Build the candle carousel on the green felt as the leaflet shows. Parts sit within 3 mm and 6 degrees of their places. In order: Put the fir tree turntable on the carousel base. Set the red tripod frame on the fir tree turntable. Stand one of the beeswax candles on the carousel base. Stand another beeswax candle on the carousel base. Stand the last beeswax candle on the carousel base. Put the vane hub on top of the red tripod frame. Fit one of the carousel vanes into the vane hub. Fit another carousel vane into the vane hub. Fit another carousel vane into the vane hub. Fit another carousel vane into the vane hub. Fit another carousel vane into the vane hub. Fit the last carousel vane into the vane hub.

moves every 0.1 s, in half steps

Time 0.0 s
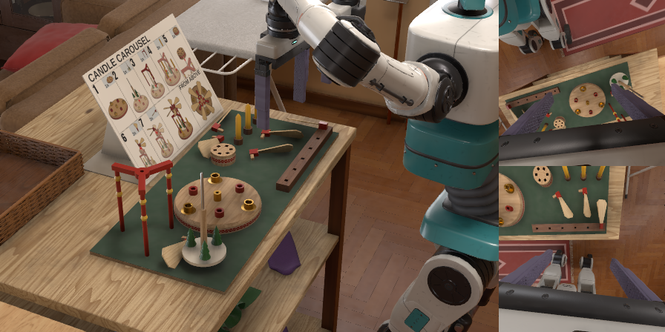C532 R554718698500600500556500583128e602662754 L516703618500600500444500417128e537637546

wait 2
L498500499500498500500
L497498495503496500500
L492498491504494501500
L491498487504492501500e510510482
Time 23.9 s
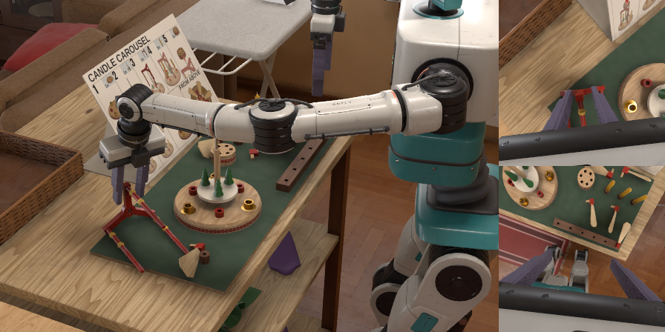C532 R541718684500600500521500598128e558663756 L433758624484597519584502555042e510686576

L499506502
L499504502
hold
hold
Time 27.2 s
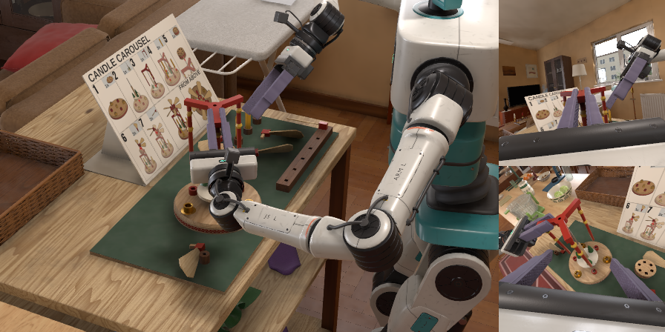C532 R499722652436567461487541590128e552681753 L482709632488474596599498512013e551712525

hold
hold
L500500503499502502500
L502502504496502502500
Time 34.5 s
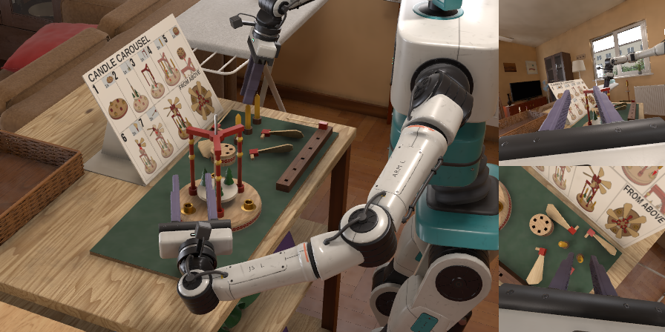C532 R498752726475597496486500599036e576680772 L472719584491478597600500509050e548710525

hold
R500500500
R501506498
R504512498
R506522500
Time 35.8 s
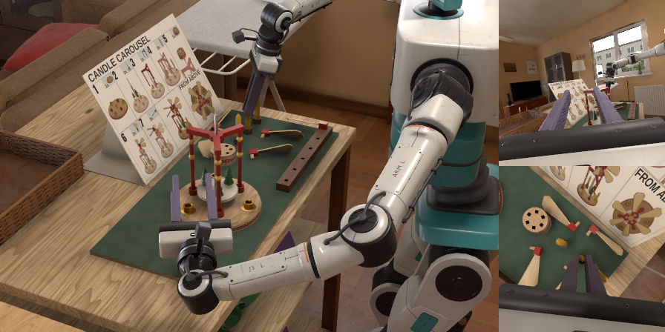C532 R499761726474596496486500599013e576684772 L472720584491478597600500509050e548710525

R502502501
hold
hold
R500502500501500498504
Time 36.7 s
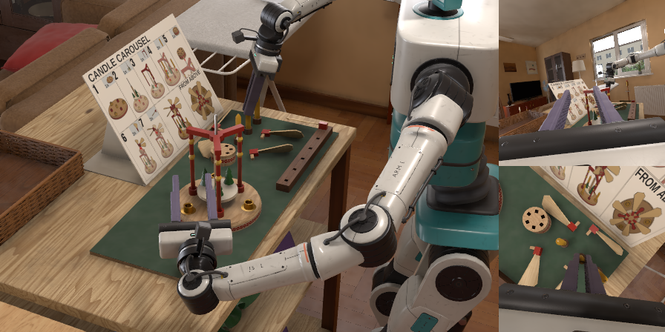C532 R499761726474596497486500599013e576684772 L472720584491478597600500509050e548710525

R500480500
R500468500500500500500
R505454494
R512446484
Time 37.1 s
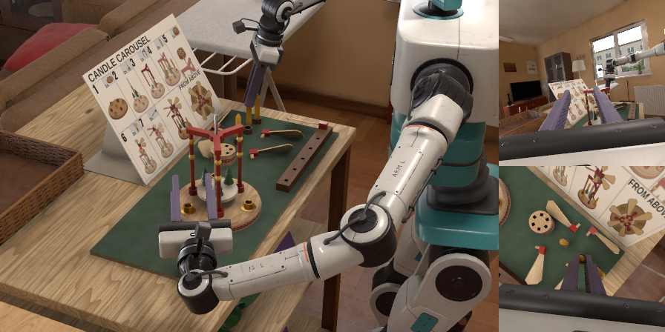C532 R499753725474596497486500599013e577682773 L472720584491478597600500509050e548710525

R524448466
R536452446
R543464426e481476489
R545474414
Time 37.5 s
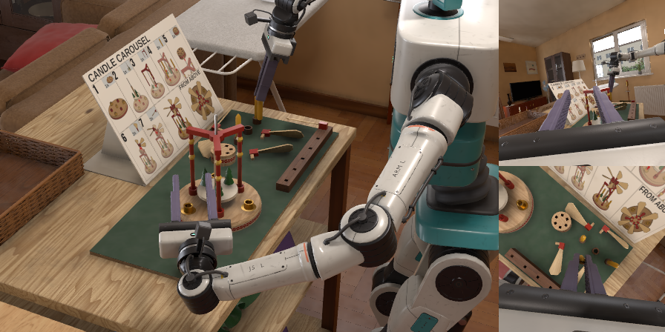C532 R507744712473596497486499599013e575677772 L472720584491478597600500509050e548710525

R541480406
R535484401
R529490399
R521492396
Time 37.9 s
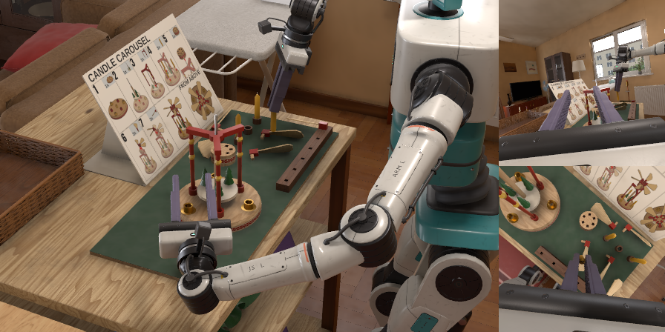C532 R515741691474596497486499599013e563674764 L472720584491478597600500509050e548710525

R512494394
R504496395
R495500395e435488413
R487502396
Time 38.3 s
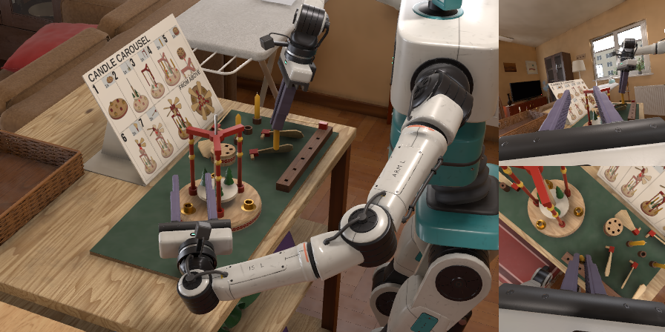C532 R515740668474597497487499599013e547672746 L472719584491478597600500509050e548710525

R478504397
R471508399
R465512403
R459516409
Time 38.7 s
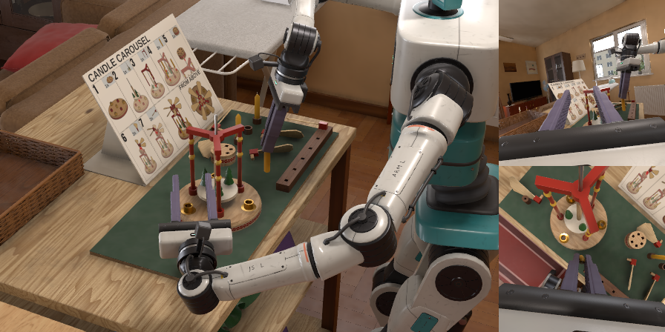C532 R508742646475597497487499599013e537673724 L472720584491478597600500509050e548710525

R456520420
R457524431
R464526450
R474526469
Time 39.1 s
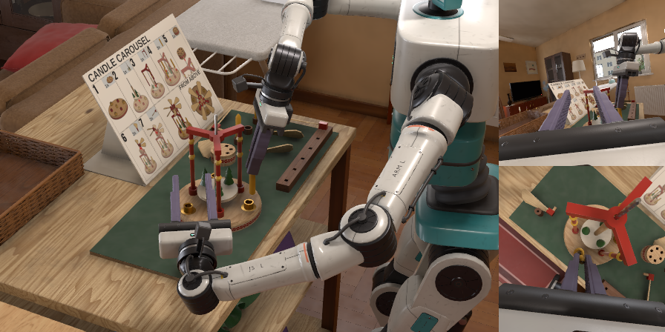C532 R500747632474597497487499599013e535676708 L472720584491478597600500509050e548710525

R485520484 L500500500
R492512493
hold
hold
hold
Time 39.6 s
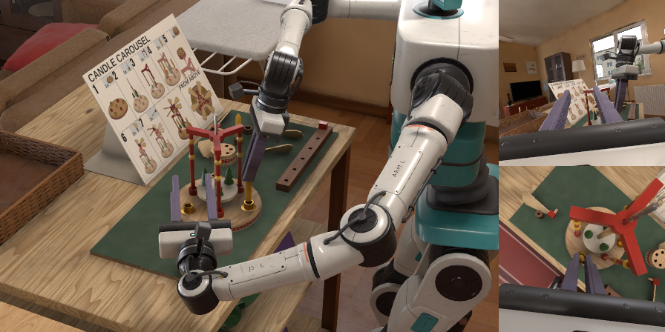C532 R498750631474596497486500599013e534678706 L472720584491478597600500509050e548710525

R500502500
R499506502498500499500
R499508502
R499510502499500502500
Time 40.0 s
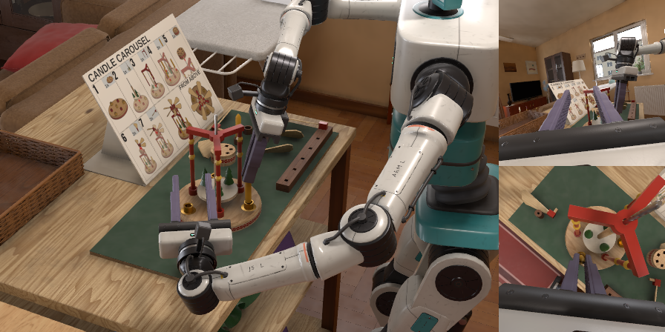C532 R498751631474597496486500599013e534679706 L472720584491478597600500509050e548710525

R500510500
R502510501
R500500500
hold
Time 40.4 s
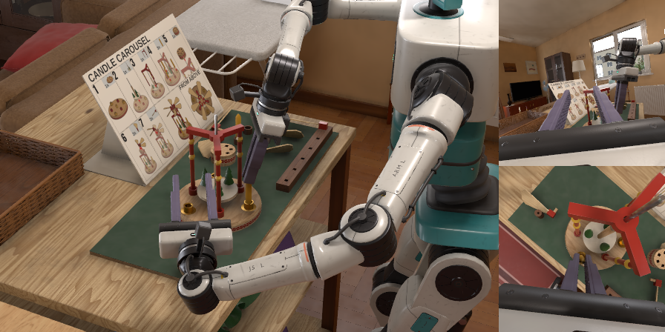C532 R498751631473596496486501599013e534679707 L472720584491478597600500509050e548710525

hold
hold
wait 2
R500496500
R500494500
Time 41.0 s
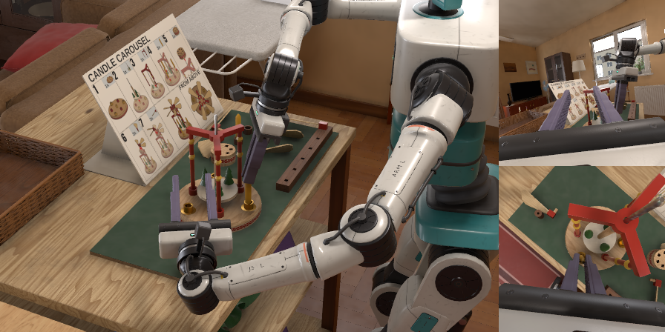C532 R498751631473596496486501599013e534679706 L472720584491478597600500509050e548710525

R500492500
R499492502
hold
hold
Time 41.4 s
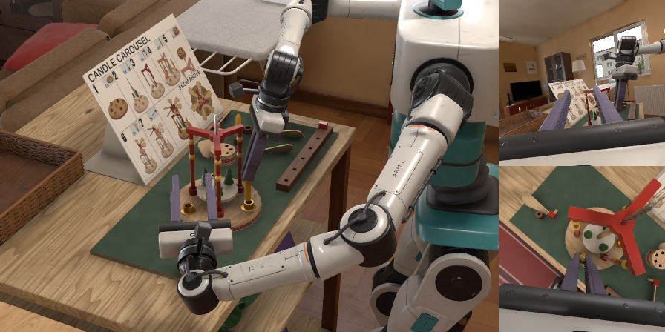C532 R498750631473596496486500599013e534678707 L472720584491478597600500509050e548710525

hold
R503502500
R504506498
R503508500
R503508500
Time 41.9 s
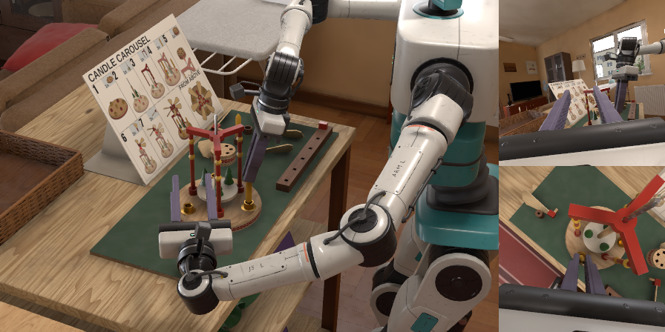C532 R499751631473596496486501599013e534678707 L472720584491478597600500509050e548710525

R500510500
R500510500
R500510500
R500510500
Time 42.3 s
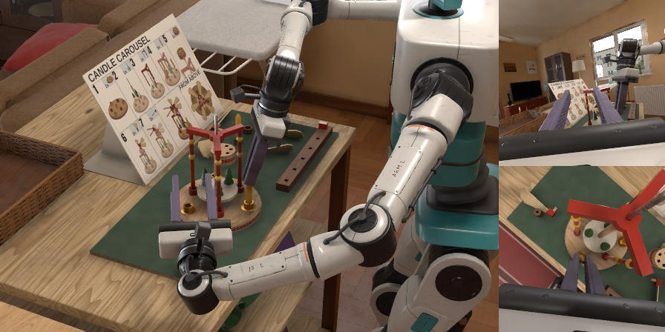C532 R499753631473596496486500599013e534679706 L472720584491478597600500509050e548710525

R500510500
R500510500
R500510500
R500510500
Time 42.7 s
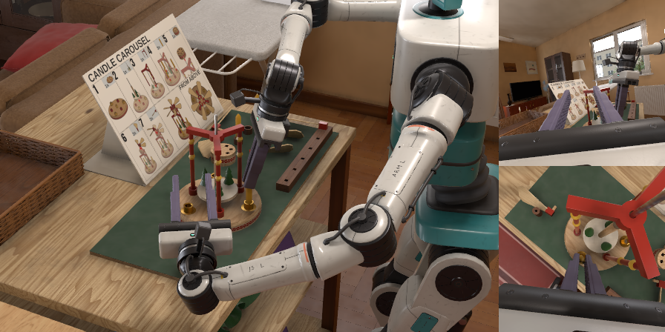C532 R499755631473596496486500599013e534680706 L472720584491478597600500509050e548710525

R501508498
hold
R500500500
hold
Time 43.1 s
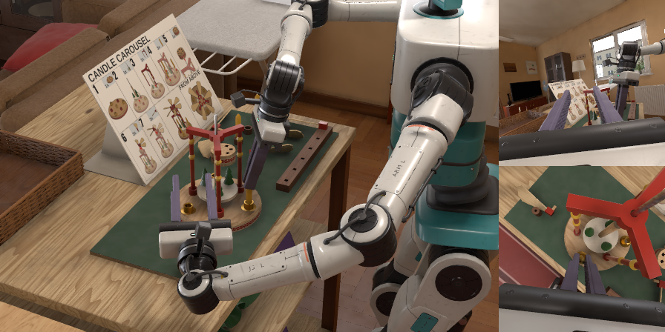C532 R499755631473596496486500599013e534681706 L472720584491478597600500509050e548710525

hold
hold
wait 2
R500500500500500500522
hold
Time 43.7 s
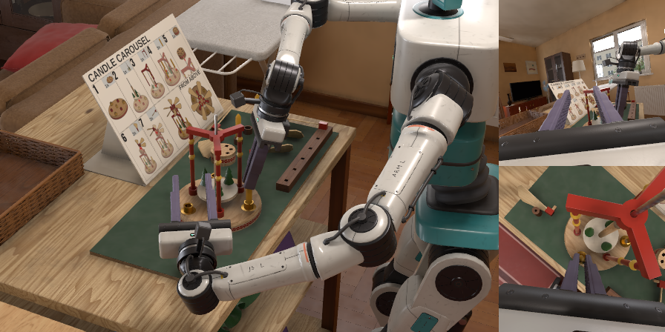C532 R499755631473596496486500599013e534681706 L472720584491478597600500509050e548710525

hold
hold
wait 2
R500496500
R500490500
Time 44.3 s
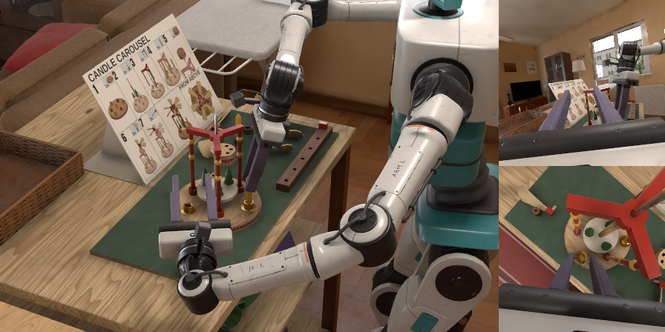C532 R499755631473596496486500599035e534680707 L472720584491478597600500509050e548710525

R500476500
R502464501
R508454512501502498500
R519450527500506497500
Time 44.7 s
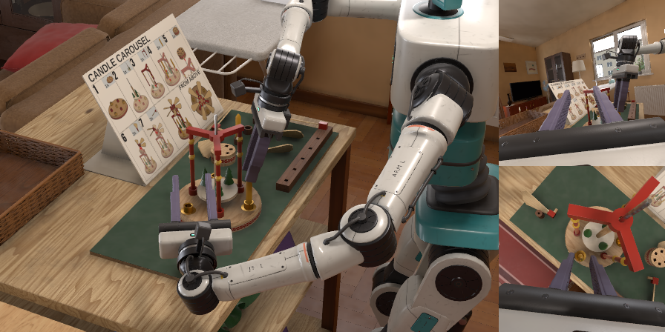C532 R500748632474596496487500599035e535676708 L472720584491478597600500509050e548710525

R533454550497512495500
R545464570497516492500
R548474589498516490500
R547484599499518492500
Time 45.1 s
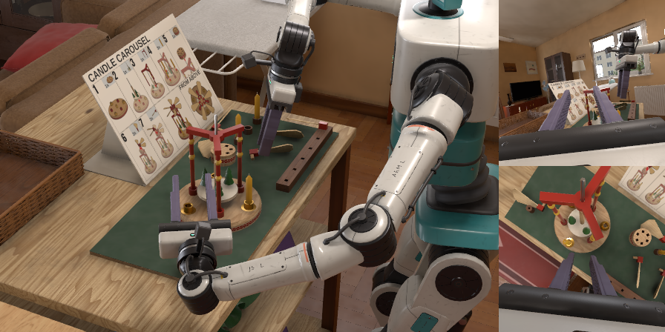C532 R508739646478597496497503600035e537672723 L472720584491478597600500509050e548710525

R543492603498520490500
R538498606498520490500
R531500611499520489500
R522502612501520490500
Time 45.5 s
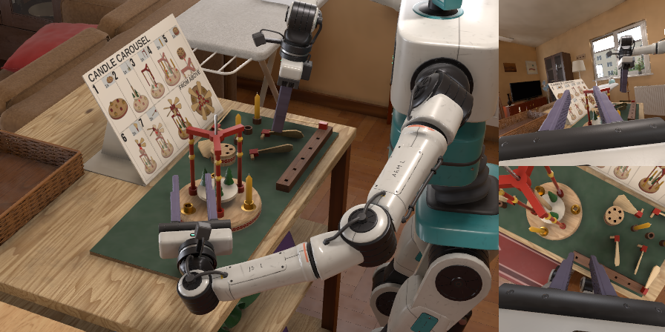C532 R516738670483598497512505599035e546672744 L472720584491478597600500509050e548710525

R515504611501518490500
R510506611501518490500
R503508613499520492500
R494510614499520492500
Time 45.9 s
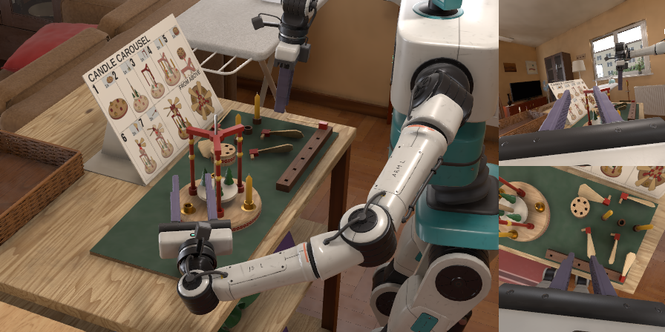C532 R519739694489599498526505596035e561675762 L472720584491478597600500509050e548710525

R487512610501520490500
R481516608502520491500
R474518607502520491500
R468520604501520493500e530500518
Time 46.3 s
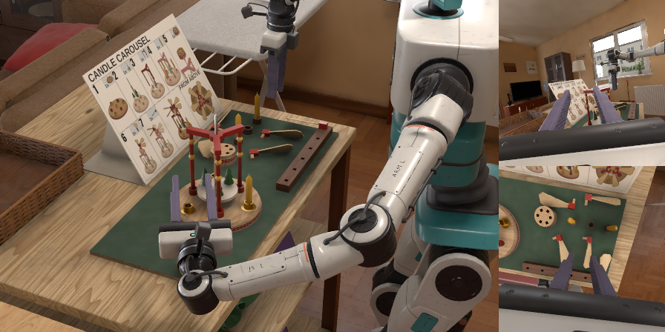C532 R515742718496600499541503591035e572678770 L472720584491478597600500509050e548710525

R462526596502518494500e518500510
R460528587504516495500
R464530569503512497500
R471530552501508498500
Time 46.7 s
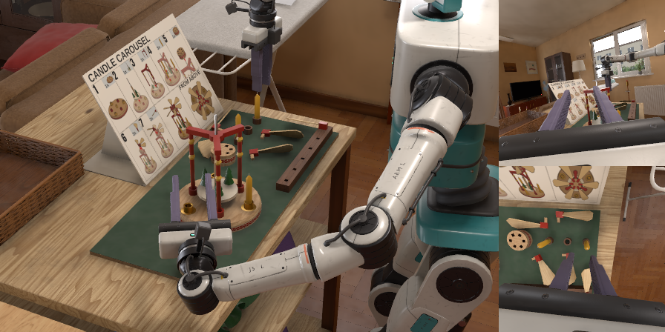C532 R507748737500600500551500586035e574679771 L471720584491478597600500509050e549710525

R481526531
R488518514
hold
R499502502
